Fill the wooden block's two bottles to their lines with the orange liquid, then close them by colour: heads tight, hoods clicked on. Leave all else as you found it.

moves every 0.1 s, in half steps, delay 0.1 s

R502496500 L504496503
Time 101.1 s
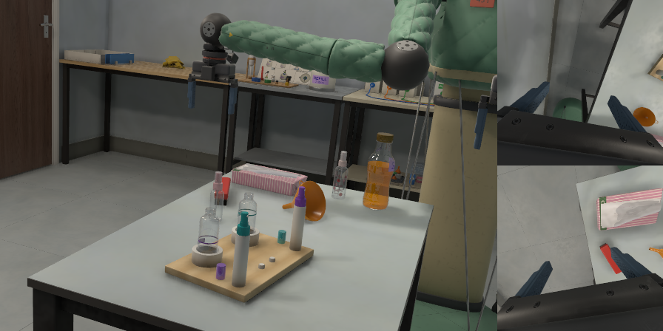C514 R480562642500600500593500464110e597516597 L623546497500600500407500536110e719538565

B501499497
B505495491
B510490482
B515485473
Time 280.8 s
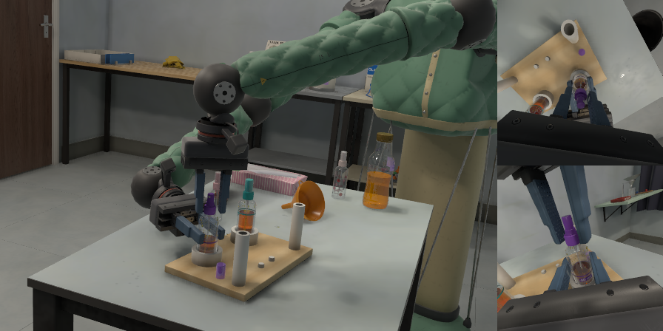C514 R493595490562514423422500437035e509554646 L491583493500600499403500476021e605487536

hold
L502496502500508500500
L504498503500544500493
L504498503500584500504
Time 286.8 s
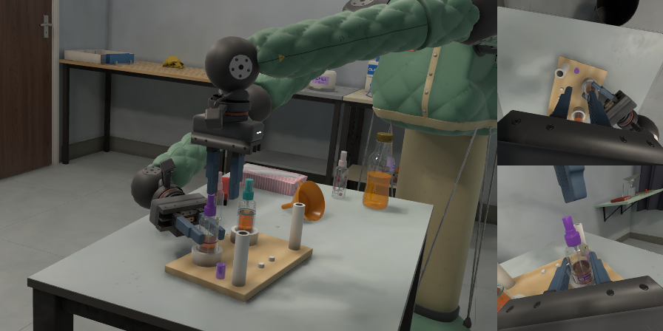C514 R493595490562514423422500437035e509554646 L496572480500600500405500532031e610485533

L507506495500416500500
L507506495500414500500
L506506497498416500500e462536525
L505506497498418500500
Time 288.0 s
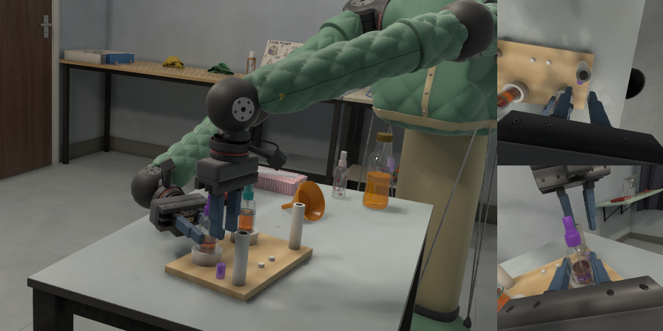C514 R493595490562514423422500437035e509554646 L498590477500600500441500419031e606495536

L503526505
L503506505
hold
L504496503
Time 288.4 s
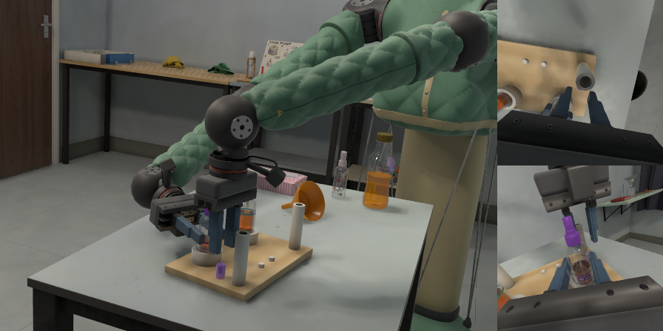C514 R493595490562514423422500437035e509554646 L498594477500600500441500419031e605498536

hold
hold
hold
hold
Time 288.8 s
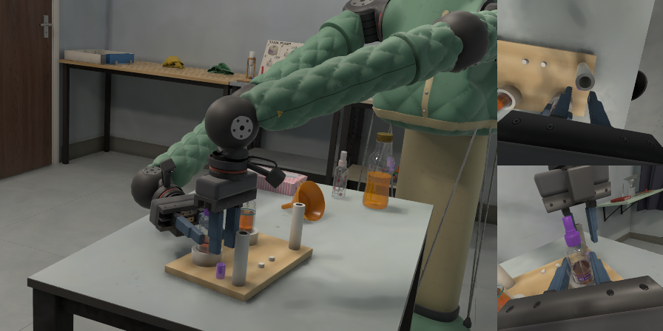C514 R493595490562514423422500437035e509554646 L498595477500600500441500419031e605498537

hold
hold
hold
hold
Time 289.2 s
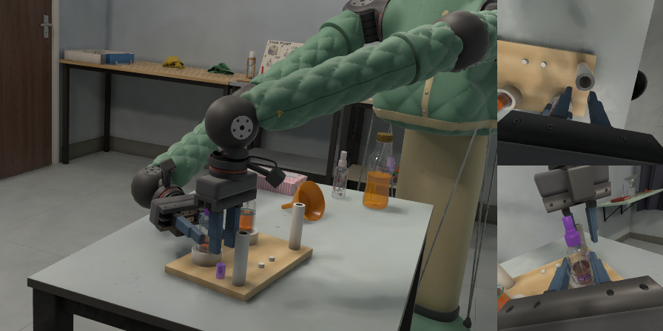C514 R493595490562514423422500437035e509554646 L498595477500600500441500419031e605498537

hold
L503498505
L503504505
L503514505
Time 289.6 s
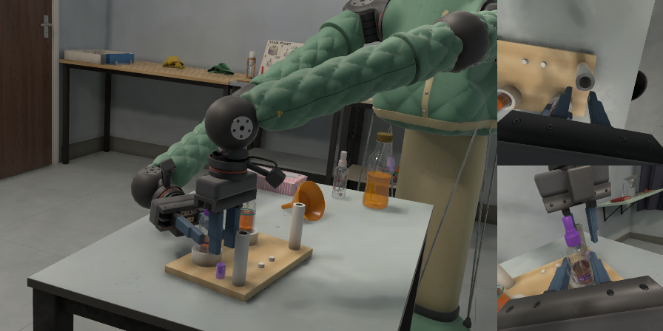C514 R493595490562514423422500437035e509554646 L498595477500600500441500419031e605499537

L503522505
L503526505500500500500
L503526505
L505524505
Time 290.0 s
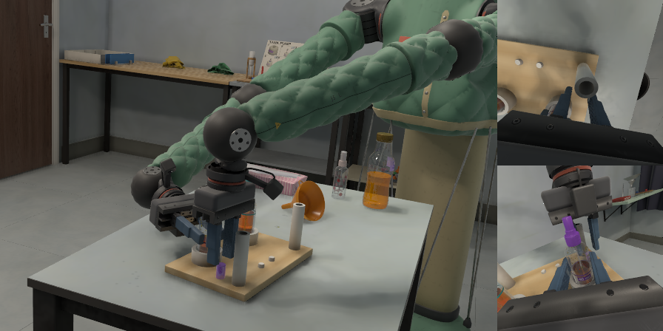C514 R493595490562514423422500437035e509554646 L497601477500600500441500419031e603504539

L505520507
L505514505
L505508507500500500481
hold
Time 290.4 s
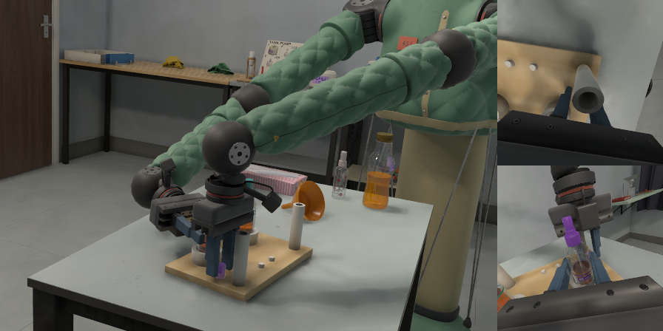C514 R493595490562514423422500437035e509554646 L497606478500600500441501419031e601508541

L507494505
hold
L508492503
L505486505500500500495
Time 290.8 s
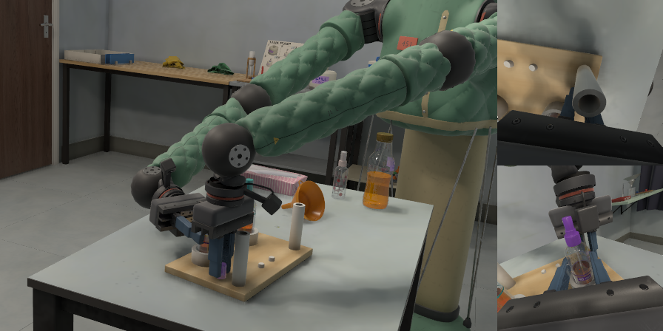C514 R493595490562514423422500437035e509554646 L498606478500600500441501419015e602508541

L505476505500500500504e467520536
L503454505
L504428503
L503404505
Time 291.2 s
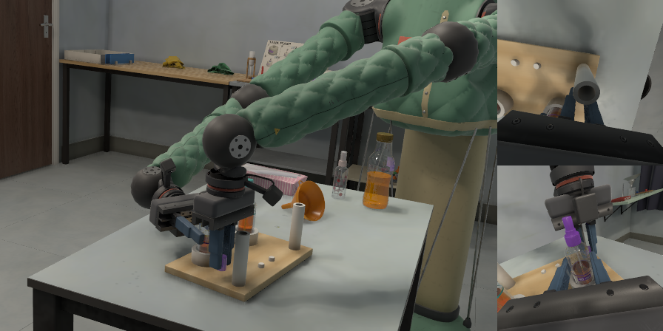C514 R493595490562514423422500437035e509554646 L497598477500600500441500419015e603501538

L505392505500504500500
Re528484457 L501386508500514502500e489462507
L496394518500526500500e482466514
L487408533500548500500e477472519
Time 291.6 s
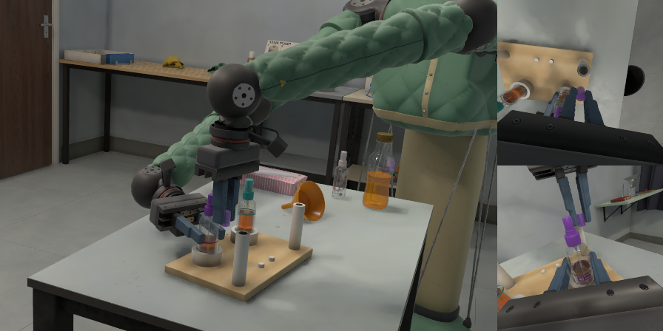C514 R493595490562514423422500437035e509554646 L497576479500600500433500425015e608485534

L481432548500564500500e477492519
L476460559500574500500e471512520
L478486559500574500500e467526520
L481512550500562500500e462534525
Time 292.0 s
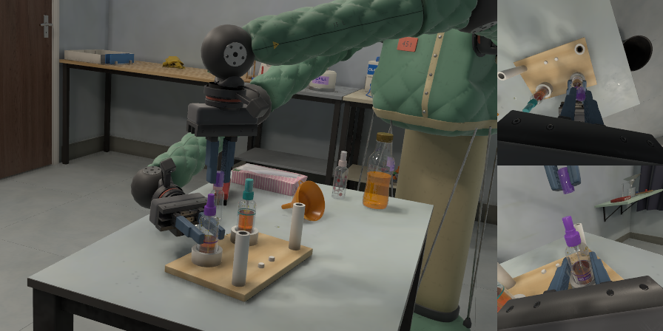C514 R493595490562514423422500437035e509554646 L492568490500600500406500466015e609479534

L489522533500540500500e464542523
L495522522500522500500
L501514508
hold
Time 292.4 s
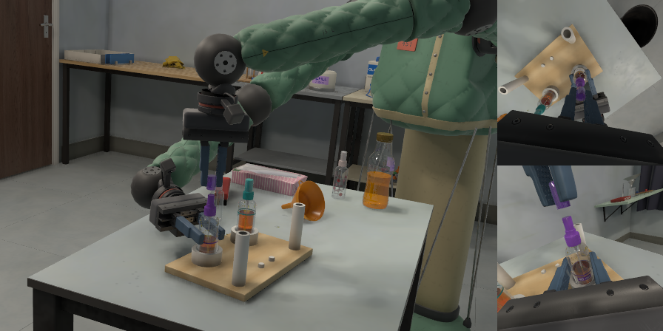C514 R493595490562514423422500437035e509554646 L490572494500600500401500485015e607481535

hold
hold
hold
hold
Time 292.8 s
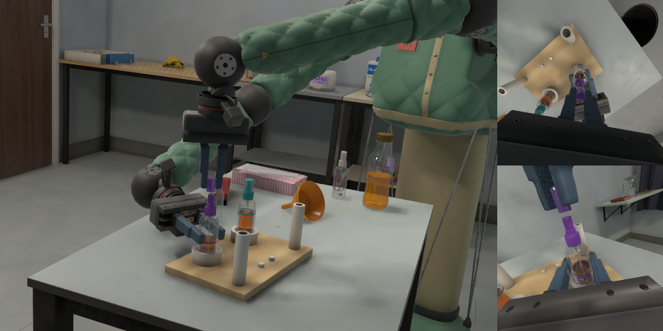C514 R493595490562514423422500437035e509554646 L490572494500600500401500485015e607481535

hold
L502498502
hold
hold
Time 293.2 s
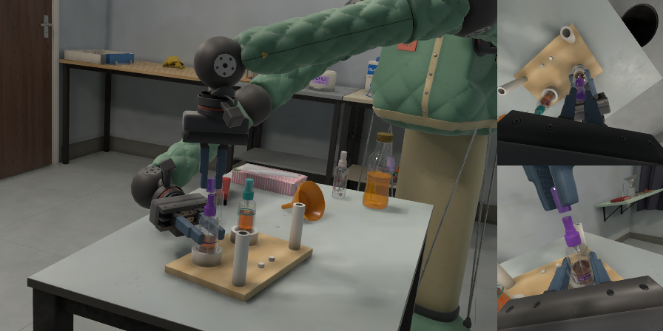C514 R493595490562514423422500437035e509554646 L490573494500600500401500485015e607481535

L504496501
hold
L504500503498500500500
L504504503
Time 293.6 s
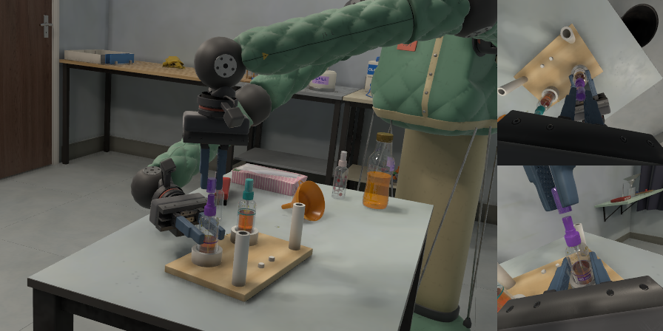C514 R493595490562514423422500437035e509554646 L491573494500600500401500485015e607481535

L504512503
L504516503
L502516502
L502510502500502500500
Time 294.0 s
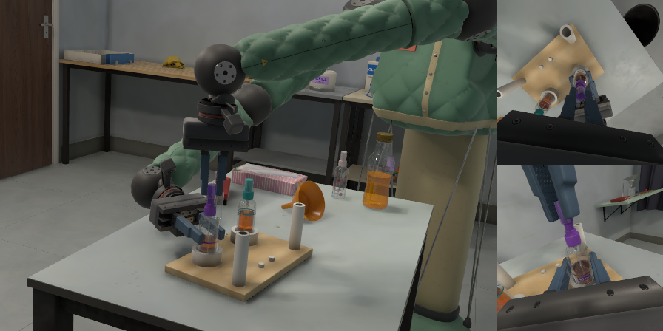C514 R493595490562514423422500437035e509554646 L491576494500600500401500485015e607483535

L504506503500510500500
L504502503500520500500
L504500501500524500500
L504498501500524500500
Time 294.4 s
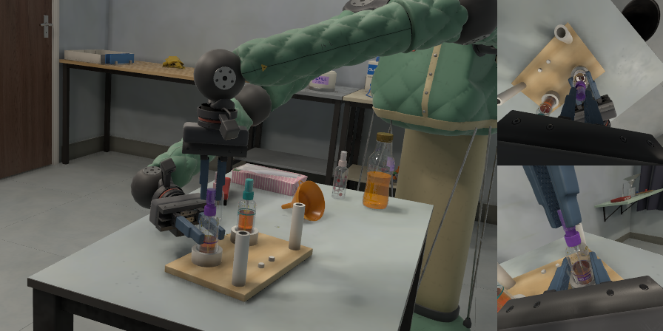C514 R493595490562514423422500437035e509554646 L491578494500600500400500496015e607485535

L506498503500524500500
L503496505500524500500
L501496504498524500500e471528522
L502498502498524500500
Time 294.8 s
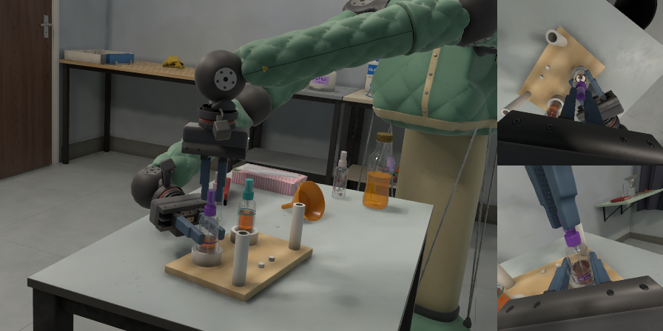C514 R493595490562514423422500437035e509554646 L491578494500600500401500514015e608485535

L502498502500524500500
L502498500500524500500
L504498499500524500500
L504500499500524500500
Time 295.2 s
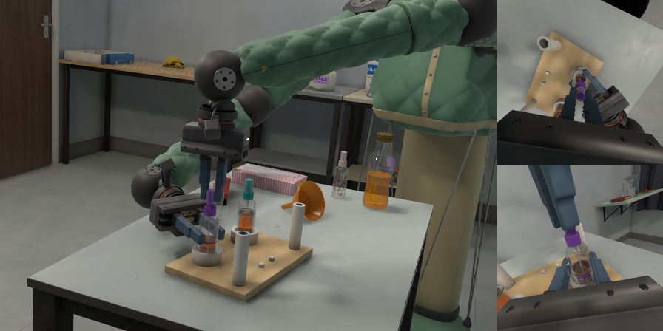C514 R493595490562514423422501437035e509554646 L491578494500600500405500530015e608486534

L506500501500524500500
L506498503500522500500e473526517
L504496503500514500500
L501494504
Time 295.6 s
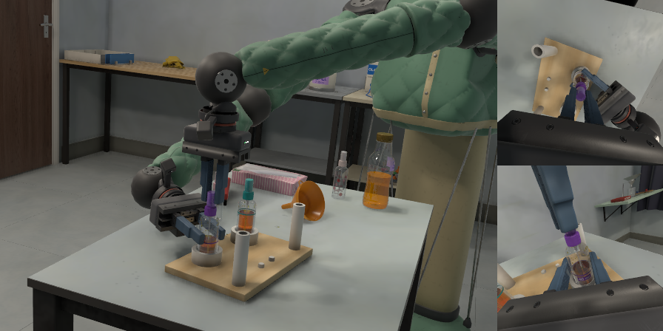C514 R493595490562514423422500437035e509554646 L492579494500600500410500544015e608486534

L499496504
hold
hold
hold
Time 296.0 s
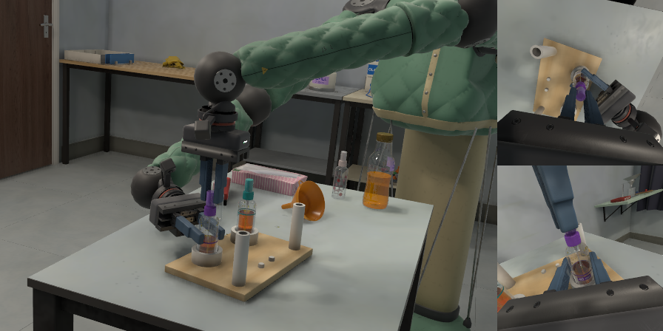C514 R493595490562514423422500437035e509554646 L491579494500600500410500544015e608486535

L504498503
L504502503
L502506502
L502508502
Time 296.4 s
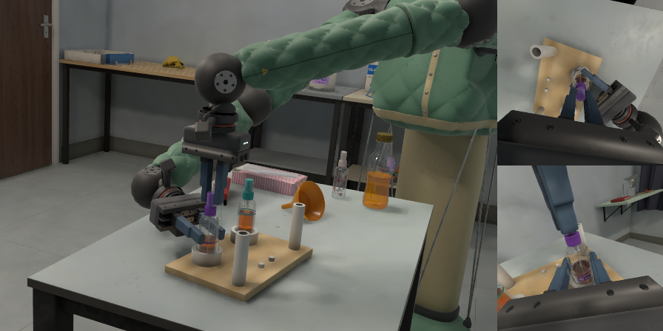C514 R493595490562514423422500437035e509554646 L491579494500600500410500544015e608487535

L502512502
L504518503
L504520501
L504522501
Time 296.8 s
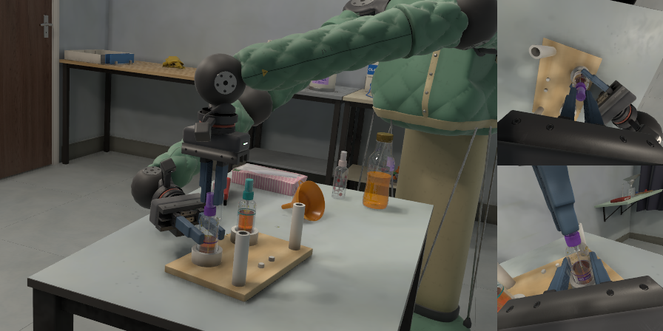C514 R493595490562514423422500437035e510554645 L491580494500600500410500544015e607488535

hold
hold
L504518503
L504512503
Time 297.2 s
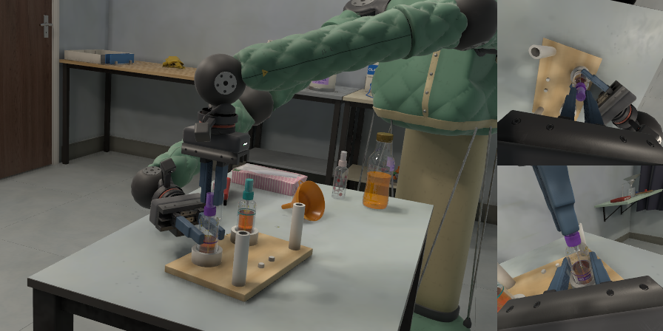C514 R493595490562514423422500437035e510554645 L491580494500600500410500544015e607488535

L504506503
L504498503
L504492503
L504490503
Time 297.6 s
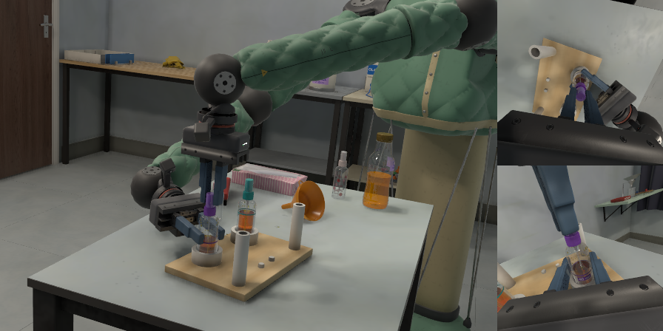C514 R493595490562514423422501437035e509554646 L491580494500600500410500544015e607488535

hold
hold
L504494503
R501496504500502500525 L502498502500502500518
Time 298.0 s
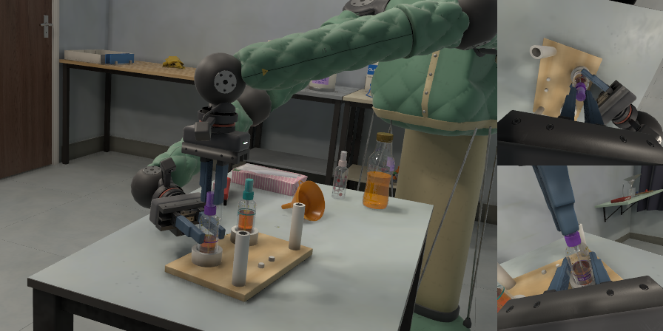C514 R493594490562514423422500437035e509554646 L491579494500600500410500544015e608487534

hold
L502498502
hold
R501494506 L504494503
